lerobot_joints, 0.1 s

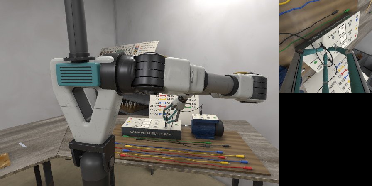R joints 68 63 -84 112 78 -47 12, 614 -205 1039, 35 45 -82, 71 45 54, 19, tips 0 -16 200, 13 8 199, -15 8 199. Torso joints 524. Base. Camera -462 -307 1461, 94 26 -21, 26 -97 -3
{"j1.pos": 68.4, "j2.pos": 63.5, "j3.pos": -83.6, "j4.pos": 112.3, "j5.pos": 78.0, "j6.pos": -47.3, "j7.pos": 12.5, "grip.pos": 11, "thumb_x.pos": 0.0, "thumb_y.pos": -15.9, "thumb_z.pos": 199.7, "index_x.pos": 13.4, "index_y.pos": 7.6, "index_z.pos": 199.5, "middle_x.pos": -14.7, "middle_y.pos": 8.3, "middle_z.pos": 199.1, "t1.pos": 523.6, "forward.pos": 0.0, "left.pos": 0.0, "turn_left.pos": 0.0}

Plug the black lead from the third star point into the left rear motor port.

{"j1.pos": 73.3, "j2.pos": 66.7, "j3.pos": -82.8, "j4.pos": 115.5, "j5.pos": 82.7, "j6.pos": -54.4, "j7.pos": 9.3, "grip.pos": 14, "thumb_x.pos": 0.0, "thumb_y.pos": -18.3, "thumb_z.pos": 199.5, "index_x.pos": 16.0, "index_y.pos": 9.0, "index_z.pos": 199.4, "middle_x.pos": -16.5, "middle_y.pos": 9.1, "middle_z.pos": 199.2, "t1.pos": 523.5, "forward.pos": 0.0, "left.pos": 0.0, "turn_left.pos": 0.0}
